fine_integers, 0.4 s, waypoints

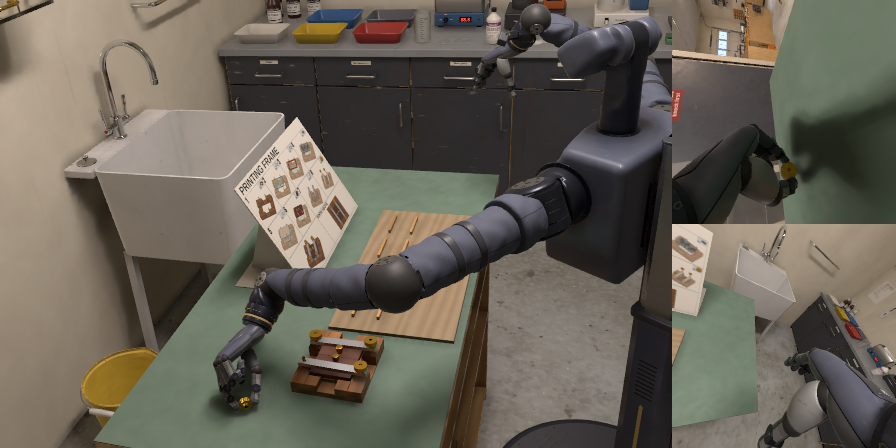R 538 -246 292, 0 0 -100, 100 0 0, 96, tips 15 -12 123, 21 106 124, 4 106 125, -13 107 122, -28 104 102. L 325 755 23, -64 28 -72, -39 -92 -2, 10, tips 15 -28 124, 16 -62 125, 7 -44 65, -9 -41 58, -21 -39 53. Base. Camera -607 1228 966, 68 -54 -50, -65 -75 -8
53810,-24637,29227,-22206,-22210,19,9600,1494,-1202,12307,2111,10563,12425,395,10632,12533,-1255,10667,12163,-2815,10435,10223,32458,75526,2258,-27123,5372,10993,999,1528,-2806,12447,1577,-6234,12542,675,-4377,6547,-931,-4058,5771,-2090,-3932,5289,0,0,0

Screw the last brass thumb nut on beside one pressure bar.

53712,-24669,29264,-22210,-22214,5,9600,1492,-1200,12307,2112,10562,12425,393,10631,12533,-1256,10666,12164,-2816,10434,10224,32200,75624,2705,-29427,5712,5253,0,1616,-3958,12179,1722,-5148,12227,676,-4478,6304,-944,-4085,5724,-2062,-4023,5191,2,10,0
